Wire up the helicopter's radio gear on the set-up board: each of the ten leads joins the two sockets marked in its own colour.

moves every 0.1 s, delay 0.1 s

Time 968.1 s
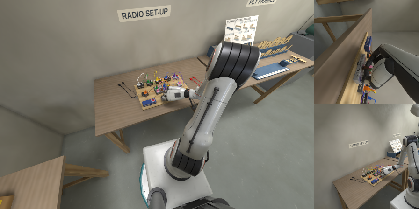C554 R521668403471562573405489471000t523552653i526580656m509564589r485561580l469559572e549541318

R500505500501497500500
hold
R500504501500500500500
hold
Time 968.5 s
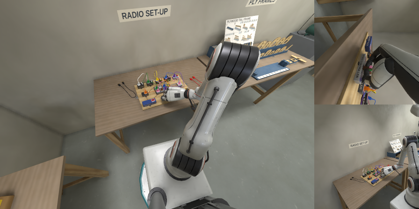C554 R521669403470561573405490470000t523552653i526580656m509564589r485561580l469559572e549541318

R500504500t507522489
hold
hold
hold
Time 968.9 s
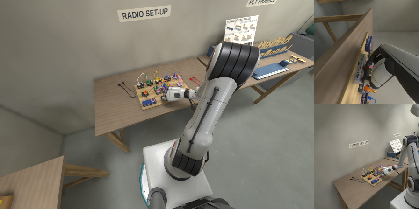C554 R521669403471561573405490470000t523552653i526580656m509564589r485561580l469559572e549541318

R500505501
R500506501
R500507501
Rt504522489
hold
R500506501
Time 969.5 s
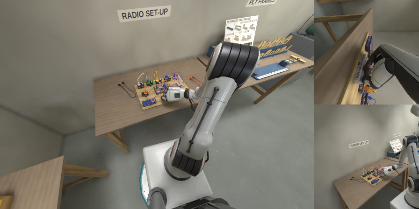C554 R521669403471561573405490470000t522552653i526580656m509564589r485561580l469559572e550541318

R500503501
R499500501
R499499501
R500500501
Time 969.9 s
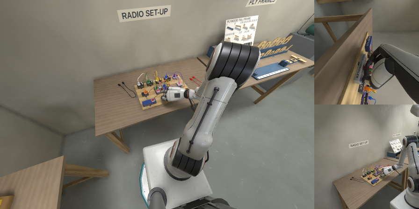C554 R521669402471562573405490471000t523551653i526579656m509564589r485561580l469559572e549541318

hold
hold
R500499500t504519491i503482490l500501499
R500499499t503514494i502486493m500501499r500501499
Rt502510496i500489495
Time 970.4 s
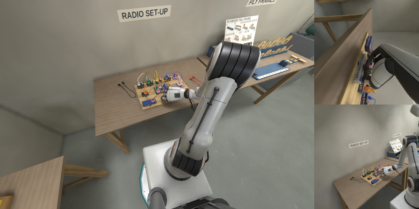C554 R521668402471561573405490471000t524552654i530580657m509564589r485561579l468560572e549541317

R500500499t502508497i499491496
R500498500t502507497i501492496
R500497500t502506498i501493497m500500501
R500497500i501494497l501499501
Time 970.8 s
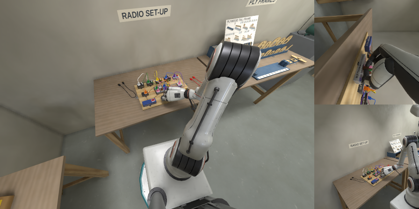C554 R521668402471561573405490471001t523550654i526580657m509565588r486562579l468560571e549541317

Rt501506498i501495497
Rt500505498
Rr500499500
Rt500504498i501496498
R500498499t500501499i500499499r500500499
R500499499t500499500i500501500r500501500
R500499498t500499500
R500498496t500498500i500502500
R502496492t500498500i500502500
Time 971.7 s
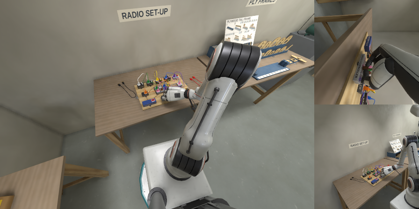C554 R521668402471561574405490471004t524548655i526582657m509565589r486562580l469559572e549541316

R504493487t500494500i499507500m500499502r500499501l500499502
R507487483t500496500m500499508r500497505l501498505
R507481481t500498500m500499508r500495506
R504480488501500500500i500501499m500500509r500498508l501498508
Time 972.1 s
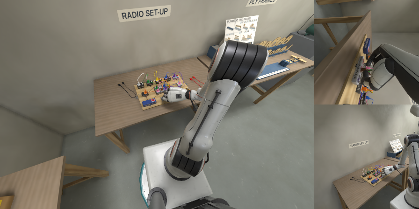C554 R523663396471561574405490471011t524543655i525588657m509563594r486559583l469557576e548537309

R501480495503500499500m499499507
R500476497505500497500m500498506r500500506l501499506
R500471495506500497500m500499504r500500503
R501472491506500497500m500500503r500500503
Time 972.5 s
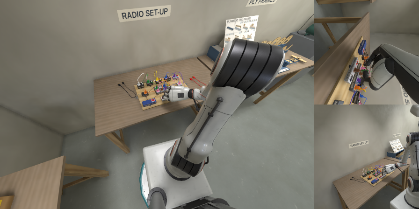C554 R524653393473558577405494471010t524544655i525589656m509562603r486558591l470556583e543532298

R502475488506501497500r500500502
R502476487506501497500
R502477485505501497500
R503477485505497496500
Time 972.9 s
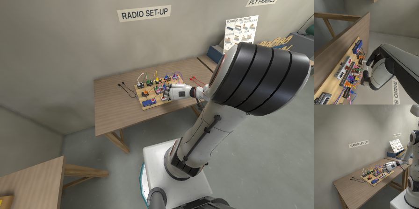C554 R525641389476552582404501472010t524544655i525589656m509562605r486557594l470555584e536529283

R505476486506494494500
R505480489505494495500
R502487492504495496500
R501493497
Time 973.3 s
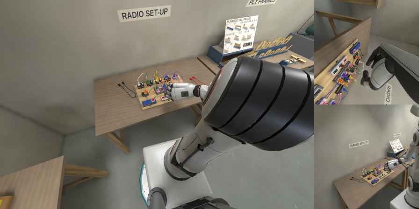C554 R527632383474547584407511466010t524544655i525589656m509562605r486557594l470555584e531528274

hold
hold
hold
hold
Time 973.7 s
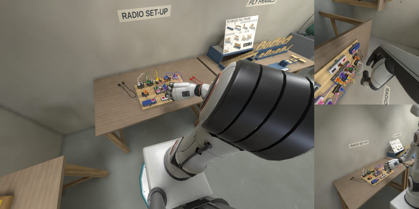C554 R527631383474546585407512464010t524544655i525589656m509562605r486557594l470555584e530528274

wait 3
R501500500
hold
R500500500
hold
B501503500
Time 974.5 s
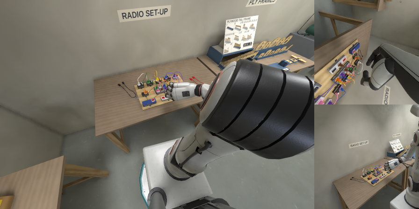C554 R527631383474546585407512464010t524544655i525589656m509562605r486557594l470555584e531528274

B504513500
B507526500
B511539500
B514549501
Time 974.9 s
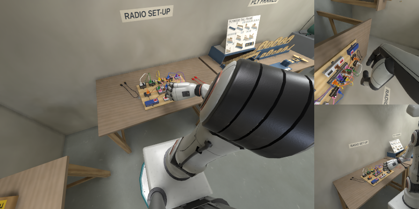C554 R526631383473546585407512464010t524544655i525589656m509562605r486557594l470555584e530528275

B516555501
B516557500
B516556500
B515553501
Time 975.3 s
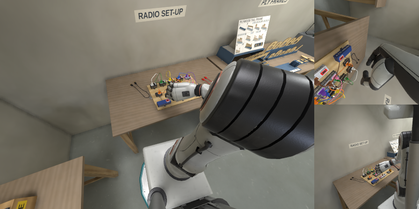C554 R527631383473546585407512464010t524544655i525589656m509562605r486557594l470555584e534528274

B513544501
B510534500
B506522500
hold
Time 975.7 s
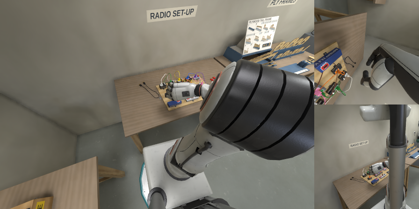C554 R527631383474546585407513465010t524544655i525589656m509562605r486557594l470555584e531528274

hold
hold
hold
hold
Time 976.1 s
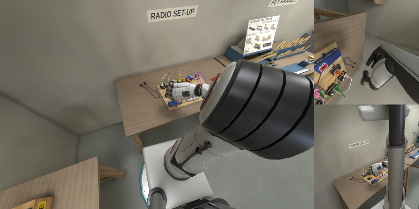C554 R527631383474546585407512464010t524544655i525589656m509562605r486557594l470555584e530528274

hold
hold
R490497508501497500500
R478493518502494501500
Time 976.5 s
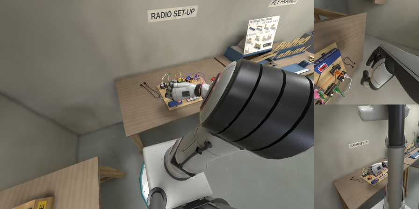C554 R525630384472546584408513463010t524544655i525589656m509562605r486557594l470555584e531528275

R467491526504498507500
R460490530506504513500
R460491529506508515500
R463491527506509515500
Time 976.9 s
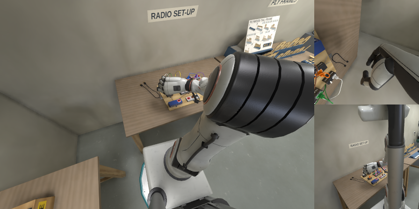C554 R511627395469538587406503465010t524544655i525589656m509562605r486557594l470555584e533528280

R466492527506509515500
R468493527505509515500
R471495526503510514500
R474497524501511513500
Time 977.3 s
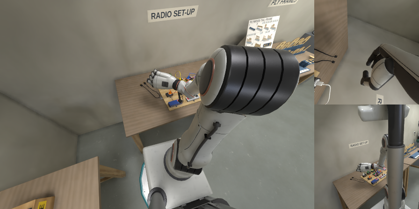C554 R495623409477526594403482481010t524544655i525589656m509562605r486557594l470555584e533529289

R477498521500512512500
R479499519498513512500
R483500515496514511500
R485501512496514511500
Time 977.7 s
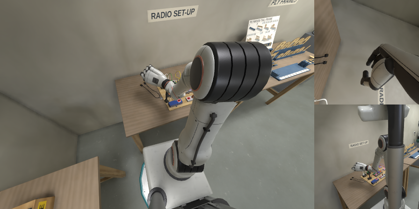C554 R487623417490527596406467499010t524544655i525589656m509562605r486557594l470555584e531530294

R488502509495514511500
R490502506495515511500
R492502503495514510500
R493504500495514509500
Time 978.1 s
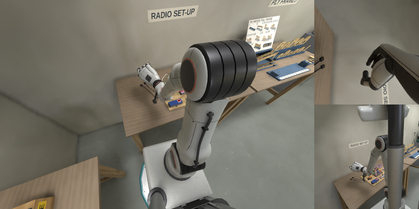C554 R482624421506535594414453522010t524544655i525589656m509562605r486557594l470555584e526531295

R494505499496514509500
R494506499496513509500
R494507503495514509500
R494508508495515510500
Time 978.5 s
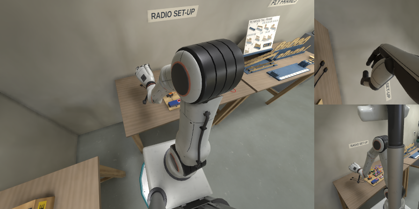C554 R480627421519543588428445543010t524544655i525589656m509562605r486557594l470555584e522531296

R494508510494515511500
R494509509494516512500
R495508508494516512500
R496509509493516513500
